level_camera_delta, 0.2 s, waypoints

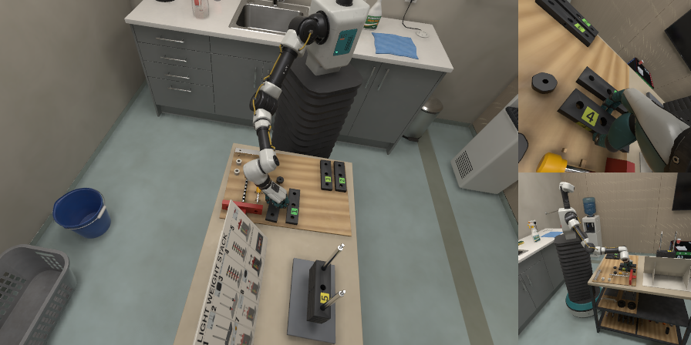R 143 1022 599, -2 100 -9, 97 0 -23, 43, tips 15 18 124, 24 76 125, 7 77 125, -10 40 59, -21 40 54. Base. Camera 1048, 6 80 60, 100 -7 0

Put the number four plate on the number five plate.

R499488500500500501485t502530492i498483497m499483496r500501498l500501499 B500500500
